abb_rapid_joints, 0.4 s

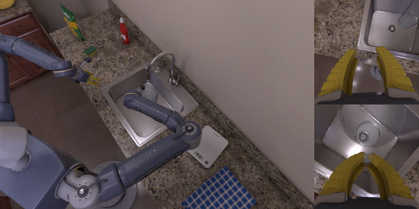R joints 90 36 -102 121 89 -92 -67, 568 -137 980, 38 2 -93, 6 -100 0, 0. L joints 113 44 -107 133 -132 87 58, 525 169 1126, 47 -8 -88, -17 -99 0, 52. Camera 138 -477 2006, 41 23 -88, 47 -88 -1
T_ROB_R: MoveAbsJ [89.9,36.4,-102.1,120.5,88.6,-92.0,-67.0], vmax, fine, tool0;
T_ROB_R: g_MoveTo 0.0;
T_ROB_L: MoveAbsJ [113.4,43.7,-107.4,133.4,-132.2,86.8,58.0], vmax, fine, tool0;
T_ROB_L: g_MoveTo 51.7;

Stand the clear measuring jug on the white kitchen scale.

T_ROB_R: MoveAbsJ [96.6,45.4,-101.5,129.5,94.8,-94.2,-67.6], vmax, fine, tool0;
T_ROB_L: g_MoveTo 51.0;
